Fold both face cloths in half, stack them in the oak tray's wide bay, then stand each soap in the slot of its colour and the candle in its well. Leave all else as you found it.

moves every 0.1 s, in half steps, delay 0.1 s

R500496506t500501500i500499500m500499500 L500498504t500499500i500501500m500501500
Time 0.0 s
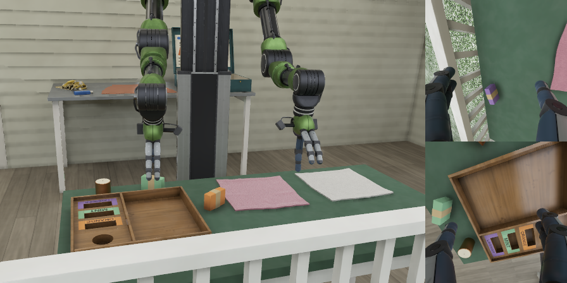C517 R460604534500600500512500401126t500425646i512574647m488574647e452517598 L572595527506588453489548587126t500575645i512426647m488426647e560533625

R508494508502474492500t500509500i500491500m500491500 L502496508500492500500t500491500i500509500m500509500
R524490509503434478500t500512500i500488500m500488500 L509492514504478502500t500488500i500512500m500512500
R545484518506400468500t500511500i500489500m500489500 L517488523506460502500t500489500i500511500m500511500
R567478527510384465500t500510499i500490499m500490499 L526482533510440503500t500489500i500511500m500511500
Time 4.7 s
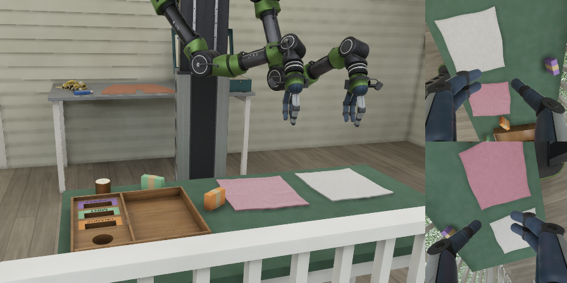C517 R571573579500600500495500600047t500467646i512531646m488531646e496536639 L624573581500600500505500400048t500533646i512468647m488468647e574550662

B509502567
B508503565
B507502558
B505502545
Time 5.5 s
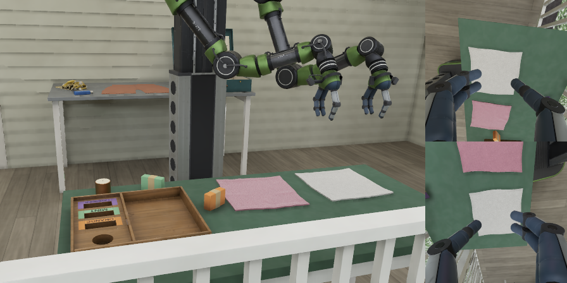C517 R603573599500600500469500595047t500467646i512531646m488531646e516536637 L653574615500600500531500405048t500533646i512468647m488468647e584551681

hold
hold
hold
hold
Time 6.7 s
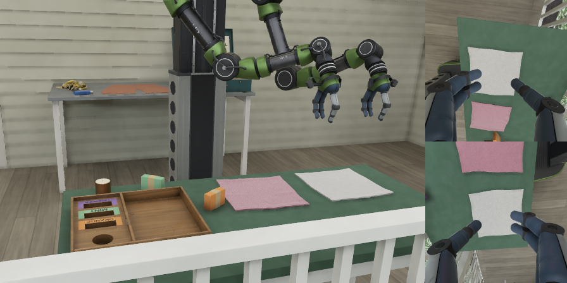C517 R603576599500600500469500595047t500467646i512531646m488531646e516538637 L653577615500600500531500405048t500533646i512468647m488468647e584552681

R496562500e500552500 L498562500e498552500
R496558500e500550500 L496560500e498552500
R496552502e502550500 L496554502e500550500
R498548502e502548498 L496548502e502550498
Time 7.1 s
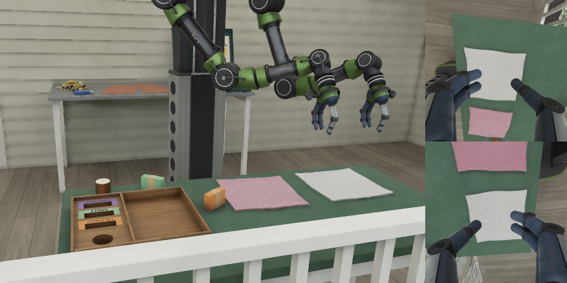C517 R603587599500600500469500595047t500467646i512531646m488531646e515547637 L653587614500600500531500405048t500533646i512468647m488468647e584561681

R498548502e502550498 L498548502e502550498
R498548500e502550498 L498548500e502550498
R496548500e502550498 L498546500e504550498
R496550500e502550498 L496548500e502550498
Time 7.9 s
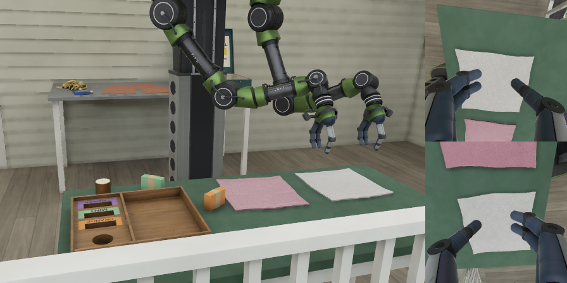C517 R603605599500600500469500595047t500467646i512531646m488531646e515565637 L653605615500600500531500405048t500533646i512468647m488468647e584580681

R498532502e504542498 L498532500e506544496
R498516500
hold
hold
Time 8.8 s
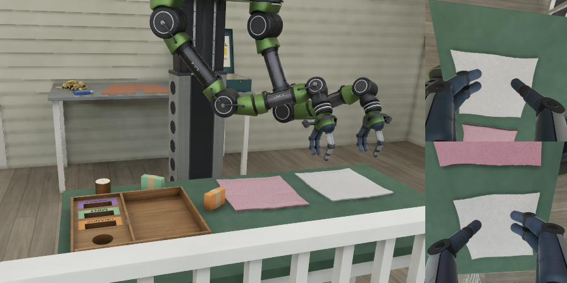C517 R603610599500600500469500595047t500467646i512531646m488531646e516573637 L653611615500600500531500405048t500533646i512468647m488468647e584587681

R492564504 L494564508
R492582504500498500500 L494580508500498500500
R490592505 L492588508
R490590505 L492588508
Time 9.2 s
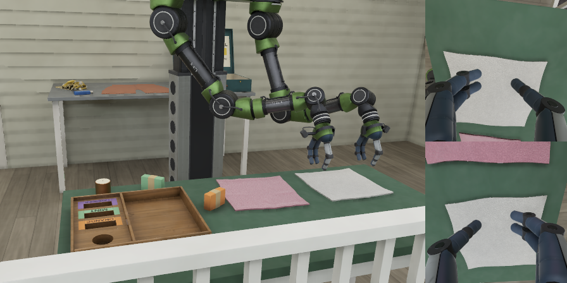C517 R602622599500600500469500595047t500467646i512531646m488531646e514575638 L652622616500600500532500405048t500533646i512468647m488468647e582589683

R492574502 L494574506
R494558502 L494558506
R496542502 L496540502
R498532502 L496532502
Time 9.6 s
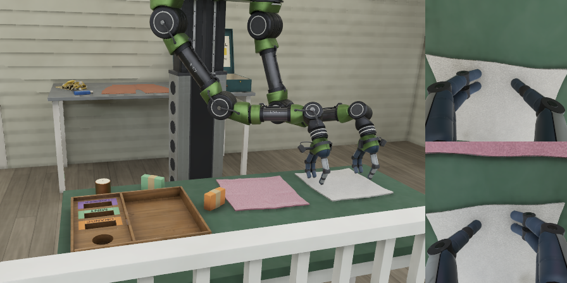C517 R601635599499600500468500595047t500467646i512531646m488531646e512576638 L652635617500600500532500405048t500533646i512468647m488468647e579590685

R498520502 L496520502
hold
hold
hold
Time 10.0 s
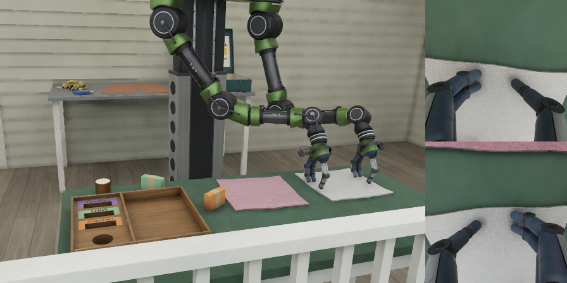C517 R602638600500600500468500595047t500467646i512531646m488531646e512576638 L652638617500600500532500405048t500533646i512468646m488468646e578590686

Rt500505500i500495500m500495500 L498500500t500495500i500505500m500505500
R498502500 L498502500
Rt500505500 Lt500495500
Rt500505500i500495500m500495500 Lt500494500i500505500m500505500
Rt500505500i500495500m500495500 Li500505500m500505500
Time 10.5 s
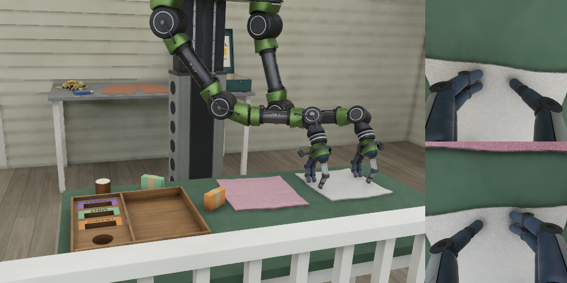C517 R602638600500600500468500595041t500470646i512529647m488529647e513576638 L652638617500600500532500405042t500530646i512471647m488471647e578590686

Rt500506500i500495500m500495500 Lt500494500i500505500m500505500
Rt500506500i500495500m500495500 Lt500494500i500505500m500505500
Rt500506500i500494500m500494500 Lt500494500i500505500m500506500
Rt500506500 Lt500493500i500506500
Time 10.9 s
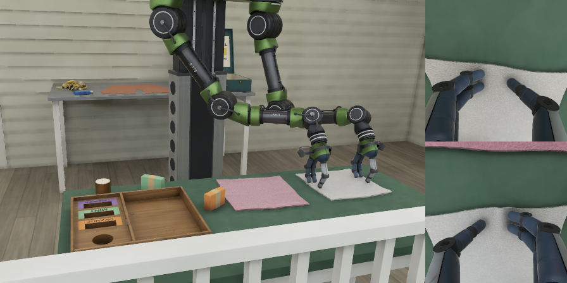C517 R602638600500600500468500595034t500475646i512527647m488525647e513576638 L652638617500600500532500405035t500526646i512473647m488474647e578590686

Rt500506499i500494499m500494499 Lt500493499m500506499
Rt500507499i500493499m500494499 Lt500493499i500506499m500507499
Rt500507499m500494499 Lt500493499i500506499
Ri500494500m500495500 Lt500494500i500507500m500506500
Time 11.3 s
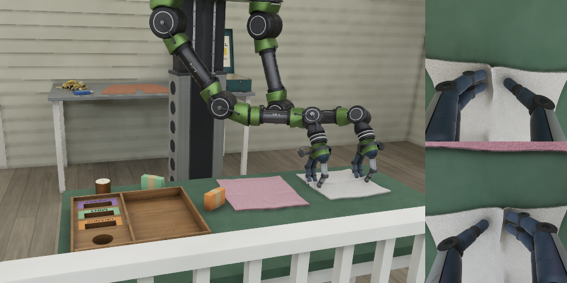C517 R602638600500600500468500595025t500480646i512523647m488521647e513576638 L652638617500600500532500405026t500520646i512477647m488478647e578590686

Rt500505500i500495500m500495500 Lt500494500i500506500m500505500
Rt500505500i500495500m500495500 Lt500494500i500506500m500506500
Rt500505500i500494499m500494499 Lt500493499i500507499m500507499
Rt500506500i500493500m500494500 Lt500493499i500507499m500507499
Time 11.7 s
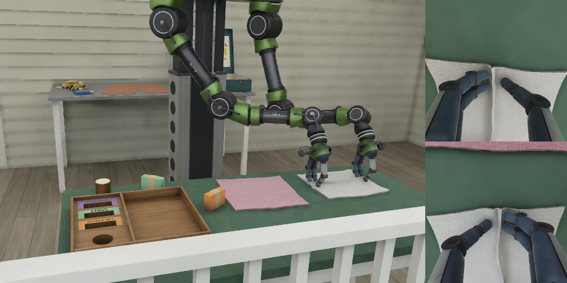C517 R602638600500600500468500595016t500486646i512520647m488517647e513576638 L652638617500600500532500405016t500515646i512481647m488482647e578590686

Rt500506500m500494500 Lt500493499i500507499m500507499
R496498500t500506500i500494500m500494500 L498498500t500494499i500507499m500507499
R496492500t500507499i500492499m500493499 L498492502t500499500m500506500
R496482500t500507499i500492499m500492499 L498482502t500500499i500506499m500506499
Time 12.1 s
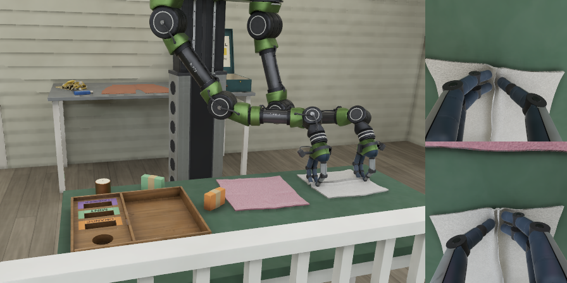C517 R602638600500600500468500595007t500490646i512516648m488513648e513576638 L652638617500600500532500405006t500510646i512486647m488487647e578590686

R496470500t500507499i500492499m500492499 L498468502i500506500m500506500
R496458500t500502499i500492499m500491499 L498456500i500505500m500506499
R496452500i500491498m500496498 L498450500i500505500m500506500
R498456502i500491498 L496456500i500506500m500506500
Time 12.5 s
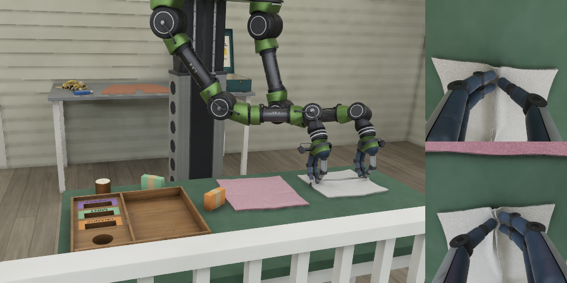C517 R601634600500600500468500595002t500492647i512512648m488511649e512576638 L652634617500600500532500405001t500510645i512492647m488493647e578590686

R498468500i500491498 L498466500i500505500m500505500
R498480500t500505498i500496498m500495498 L498480500i500506500
R498490500t500515493i500489494m500488495 Lt500491496i500507496m500505496
Rt500524487i500482490m500481491 Lt500481491i500513493m500511493
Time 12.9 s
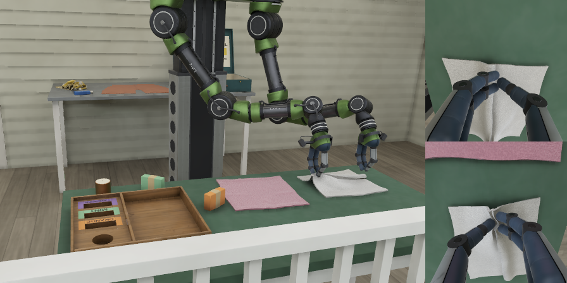C517 R601628600500600500468500595002t500490647i512508649m488509647e512576638 L652628617500600500532500405000t500510645i512497647m488499647e579590685

Rt500529482i500476487m500477488 Lt500475486i500517489m500517489
Ri500477488 Lt500480489i500514492m500514492
Rm500479489 Lt500488494i500509495m500509495
Lt500496498i500503498m500504498
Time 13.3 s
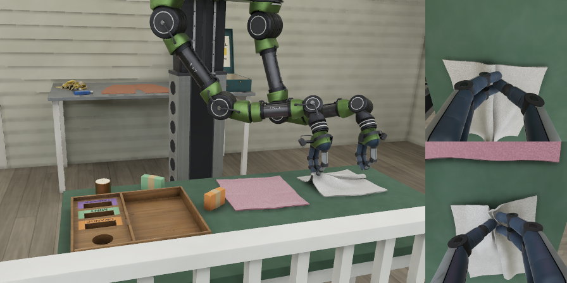C517 R602627600500600500468500595000t500492646i512508647m488506646e512576638 L652627617500600500532500405000t500504643i512500645m488500645e579590685

Lt500499499i500500499m500500499
L494500502t500512501i500486501m500486501
L492502502t500522502i500473502m500473502
L490504503t500527503i500468502m500468502
L492504502t500523501
L492504502
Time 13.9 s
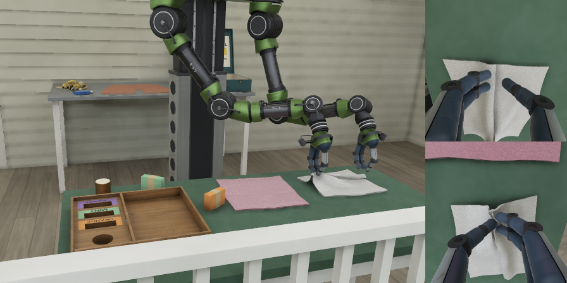C517 R602627600500600500468500595000t500492646i512508647m488506646e512576638 L651628617500600500532500405027t500523645i512478647m488478647e579590685

L492506504
L492508504t500502500
L492510502i500500499m500500499
L492510502t500499500
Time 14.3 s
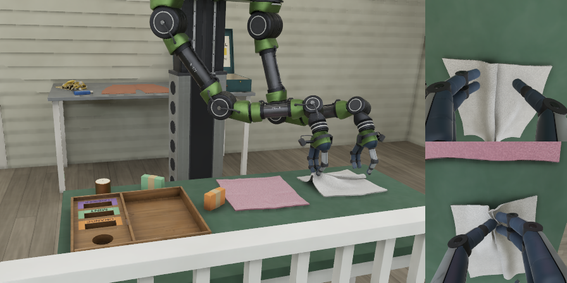C517 R602627600500600500468500595000t500492646i512508647m488506646e512576638 L650629617500600500532500405053t500536645i512466647m488466647e578590686

L492512502
L492514502
L492516502
L494516502
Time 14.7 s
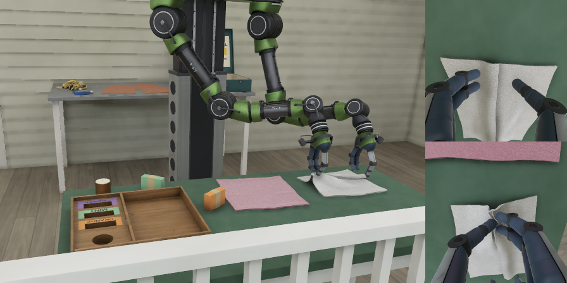C517 R602627600500600500468500595000t500492646i512508647m488506646e512576638 L649632618500600500532500405052t500535645i512466646m488466646e576591687

L496516502
L498518502
L498518500
L498516500
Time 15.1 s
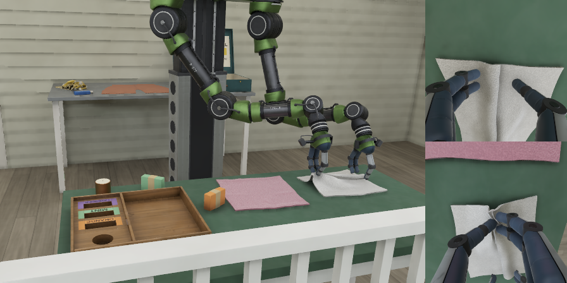C517 R602627600500600500468500595000t500492646i512508647m488506646e512576638 L649635618500600500532500405052t500535645i512466646m488466646e576591687

L496514500
L496510502
L496506502
hold
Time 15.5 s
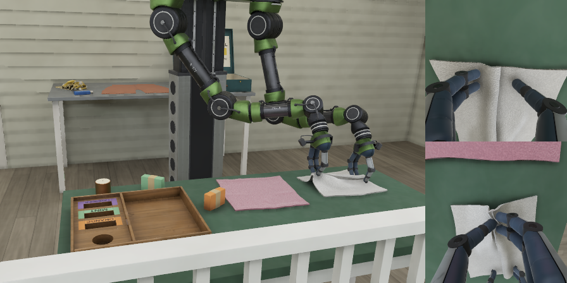C517 R602627600500600500468500595000t500492646i512508647m488506646e512576638 L649638618500600500532500405051t500535645i512466646m488466646e575591688

L498502500
Lt500495501i500504501m500504501
hold
hold
Lt500494500i500505500m500505500
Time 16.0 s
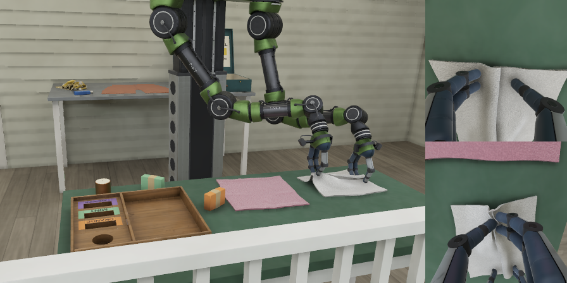C517 R601627600500600500468500595000t500492646i512508647m488506646e512576638 L649638618500600500532500405048t500532646i512467647m488467647e576591688

Lt500494499i500506499m500506499
Lt500494499
Lt500494500m500506500
Lt500495500i500505500m500505500
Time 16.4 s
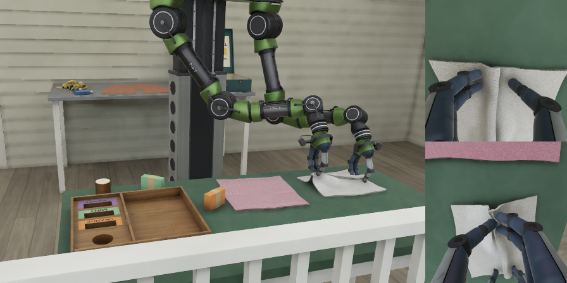C517 R601627600500600500468500595000t500492646i512508647m488506646e512576638 L649638618500600500532500405040t500528646i512469647m488471646e576591687

Lt500495500i500505500m500505500
Lt500494500i500505500m500506500
Lt500494500i500505500
Lt500494500i500506500m500506500
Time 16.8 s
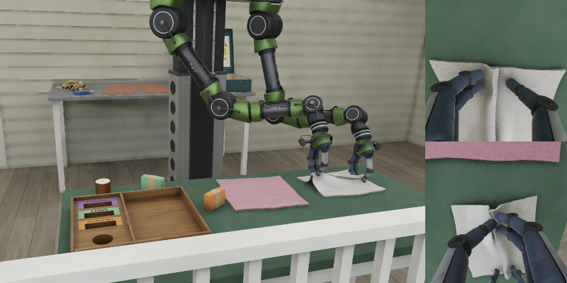C517 R601627600500600500468500595000t500492646i512508647m488506646e512576638 L649638618500600500532500405034t500524646i512471647m488474647e576591687

Lt500493499m500506499
Lt500493499i500506499m500507499
Lt500493499i500506499m500507499
Lt500494500
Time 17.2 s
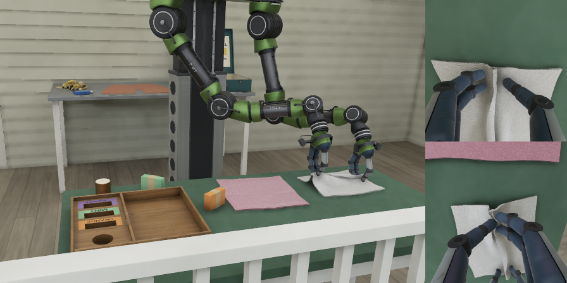C517 R601627600500600500468500595000t500492646i512508647m488506646e512576638 L649638618500600500532500405025t500519646i512474647m488478647e576591687

Lt500494500i500506500m500506500
Lt500499500
Lt500499499i500505500m500506500
Li500506499m500507499
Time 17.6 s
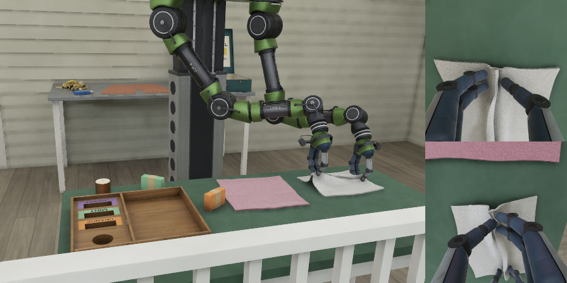C517 R601627600500600500468500595000t500492646i512508647m488506646e512576638 L649638618500600500532500405019t500516646i512478647m488481647e576591687

Li500507499m500507499
Lm500503499
Li500506500
Li500506500
hold
Lt500494498i500506498m500506498
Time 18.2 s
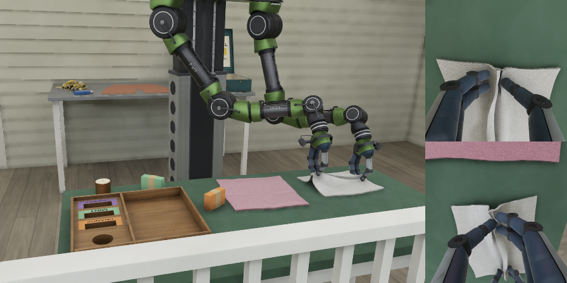C517 R601627600500600500468500595000t500492646i512508647m488506646e512576638 L649638618500600500532500405017t500517646i512482648m488483647e576591688

Lt500485493i500513494m500513495
Lt500476488i500520491m500520492
L498502500t500478488i500520491m500519491
Lt500481490i500517493
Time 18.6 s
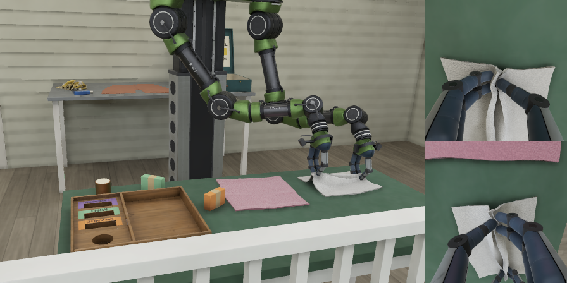C517 R602627600500600500468500595000t500492646i512508647m488506646e512576638 L649639618500600500532500405003t500509642i512488645m488489645e576591688

Lm500517493
hold
L498498502
L498494500
L500486500
L502474500
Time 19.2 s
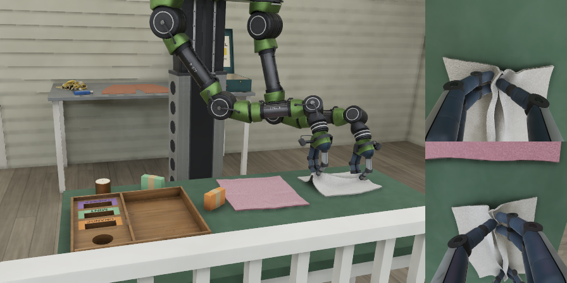C517 R602627600500600500468500595000t500492646i512508647m488506646e512576638 L649638618500600500532500405002t500509642i512489645m488490645e575591688

L504462500
L510452497
L512452495
L514458495
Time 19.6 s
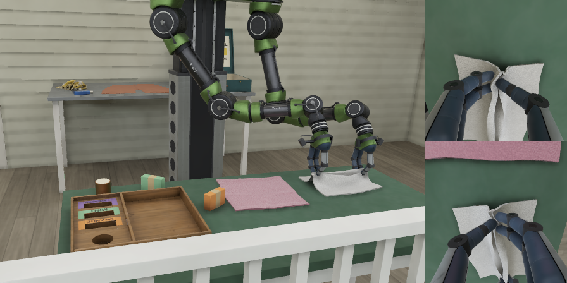C517 R602627600500600500468500595000t500492646i512508647m488506646e512576638 L650632617500600500532500405002t500509642i512489645m488490645e577591687

L508472496
hold
L500492500
hold
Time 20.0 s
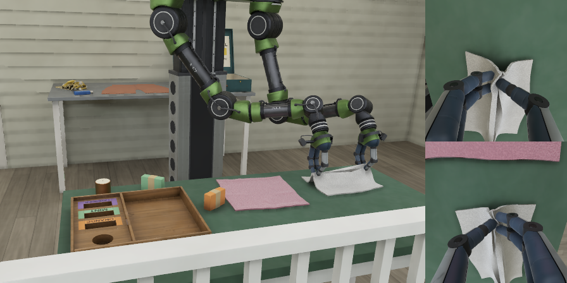C517 R602627600500600500468500595000t500492646i512508647m488506646e512576638 L652628617500600500532500405002t500509642i512489645m488490645e579590685

hold
hold
R493486512 L495486512
R487472527 L489470529
R481450549 L483448549
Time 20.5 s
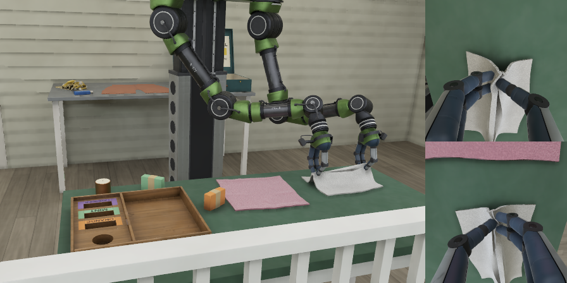C517 R602627600500600500468500595000t500492646i512508647m488506646e512576638 L652627617500600500532500405002t500509642i512489645m488490645e579590685

R473432563 L475430565
R470418576 L472418578
R468414582 L470412584
R468414584 L470412586
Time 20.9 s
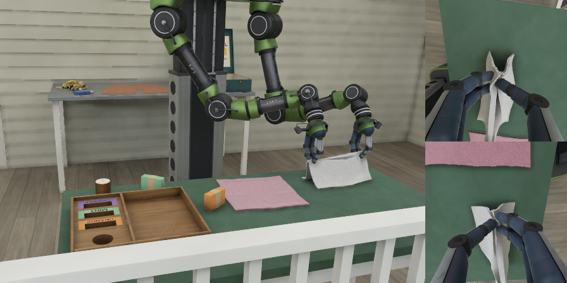C517 R598616610500600500468500595000t500492646i512508647m488506646e509579643 L648617627500600500532500405002t500509642i512489645m488490645e576591689

R472424576 L472422576
R484468537 L486468539
R500518492 L502516494
R513546447 L515544451
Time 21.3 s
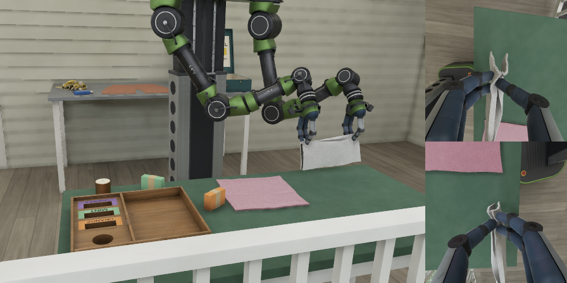C517 R594604623501600500468501595000t500492646i512508647m488506646e508580647 L644604639500600500532499405002t500509642i512489645m488490645e573592693

R524550423 L524546425
R527544410 L530542414
R527546410 L529544412
R526550415 L528550416
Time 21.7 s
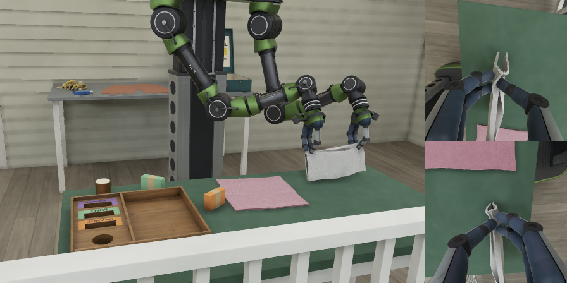C517 R598612612499600500468499595000t500492646i512508647m488506646e510578643 L648612629499600501532501405002t500509642i512489645m488490645e577591689

R524558419 L526556421
R522562421 L524560425
R520566425 L522562429
R519564433 L521562437
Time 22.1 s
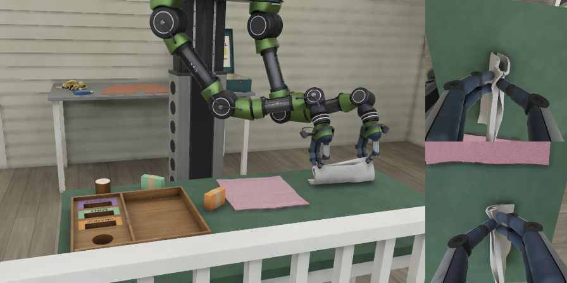C517 R602621598499600500468499595000t500493646i512508647m488506646e514574637 L653622614499600501532501405002t500509642i512489645m488490645e582589682

R515562443 L517560445
R512554453 L514552457
R508544466 L510542467
R503528478 L505526480
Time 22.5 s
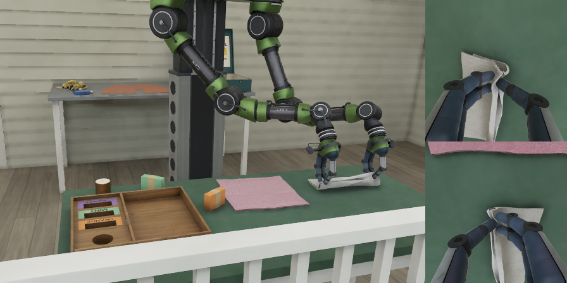C517 R606632587499600500468499595000t500493646i512508647m488506646e519569632 L656633604499600501532501405002t500509642i512489645m488490645e586586677

hold
hold
hold
R496498498t500527484m500480490 L498498502
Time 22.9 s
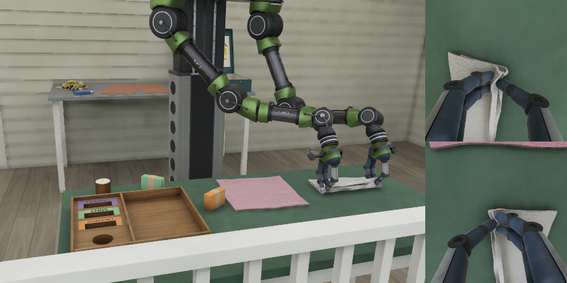C517 R607636585500600500468500595000t500493646i512508647m488506646e520567630 L657636601500600500532500405002t500509642i512489645m488490645e587585675

Rt500517489i500486492m500488493 L500496502t500489494i500509496m500510495
R496496498t500499497i500502498m500503499 L500494502t500503500i500498500m500498499
R496496498t500486499i500513499m500514500 Lt500513503i500490502m500489501
Rt500484501i500515500m500516501 L498494502t500514503i500488502m500488502
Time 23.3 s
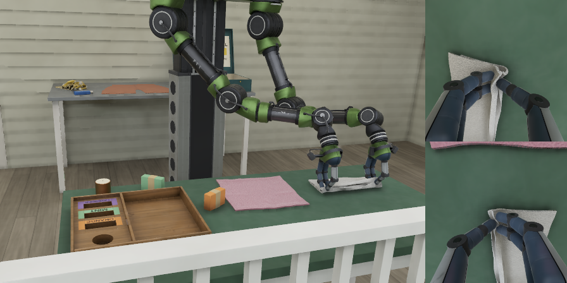C517 R607635584500600500468500595000t500492645i512508647m488507646e520567630 L657636601500600500532500405004t500510642i512489645m488489645e587585675

R498492500t500484501i500514500m500516501 L496490502t500514503i500489502m500489502
R498474502t500493501i500507501m500507501 L496474500t500506501i500495501m500495501
R498450502t500499500i500502500m500502500 L496450500t500501500i500499500m500499500
R492416500i500499500m500499500 L494416498
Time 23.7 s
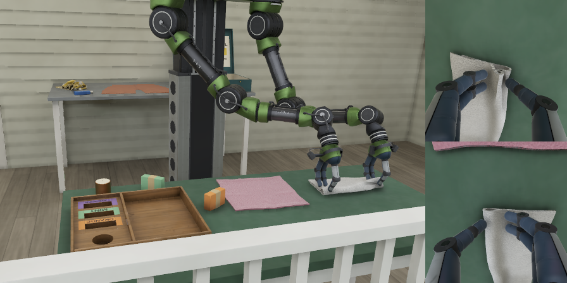C517 R607634584500600500468500595031t500475645i512523646m488523647e520568630 L657634601500600500532500405030t500525646i512477647m488477647e587585676

R482392499t500496500i500504500m500504500 L482392499t500503500i500496500m500496500
R448392495t500491500i500509500m500509500 L448390493500506500500t500509500i500491500m500491500
R409410491500502500500 L409408487500514500500i500491500
R373444487 L375442481500522500500
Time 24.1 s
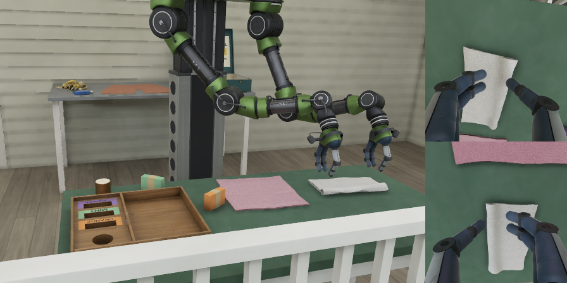C517 R604618584500600500468500595036t500472646i512526647m488526647e517570631 L654618601500600500531500405035t500527646i512474647m488474647e587585674

R355470484500504500500 L359470477500526500500
R347490484500504502500 L351490476502526502500
R347498484500506502500 L351498476502526502500
R347502484 L351500476500526502500
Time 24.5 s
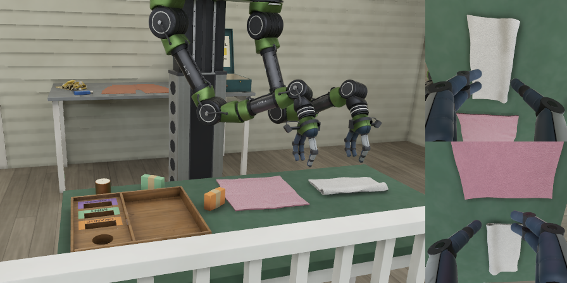C517 R581610581501600499470501595047t500467646i512532647m488532647e501582633 L631611597501600500517500402047t500533646i512468647m488468647e578588677

R347502484502504502500 L351500478500526502500
R347502484502504502500 L349500478500526502500
R349500484500504502500 L349500476500526502500
R349502484500506502500 L351502476500528500500
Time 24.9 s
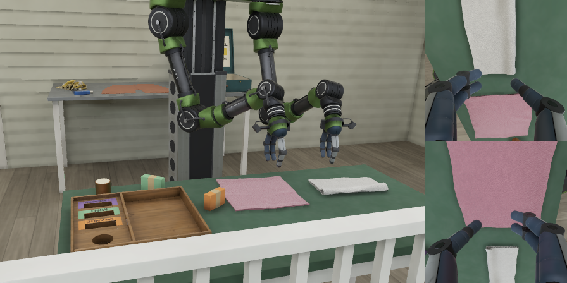C517 R555611578501600500473500596048t500467646i512532647m488532647e482590637 L605611593501600500502500400047t500533646i512468647m488468647e568591680

R353508484 L357506477500528502500
R371522487500504502500 L375520481500522502500
R397536489 L397534483498516502500
R436546495 L435548491
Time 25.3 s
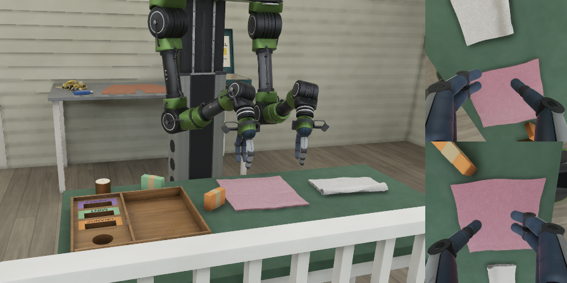C517 R529612575500600500475500597048t500467646i512532647m488532647e467594645 L580612589501600500486501401047t500533646i512468647m488468647e562592682

R470550500 L470550498
R492536502 L494536500
L500518502
hold
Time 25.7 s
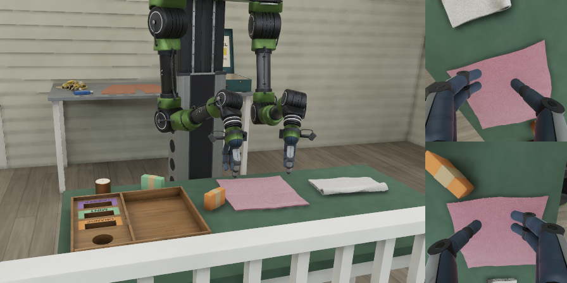C517 R521620575500600500476500597048t500467646i512532647m488532647e460594650 L572620587500600500482500402047t500533646i512468647m488468647e560592685

hold
hold
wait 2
R502500502 L502498502
hold
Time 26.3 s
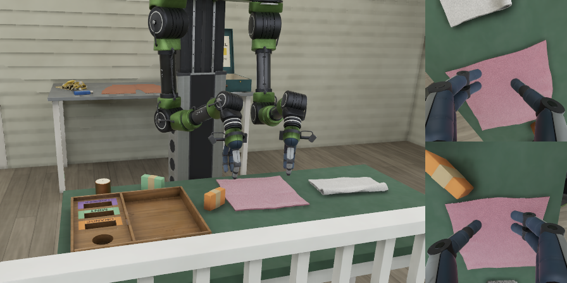C517 R521621575500600500476500597048t500467646i512532647m488532647e460594650 L572621587500600500482500402047t500533646i512468647m488468647e560593685

R502498502 L502498502
hold
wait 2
R498516502 L498516502
R496534504500502498500 L498534504
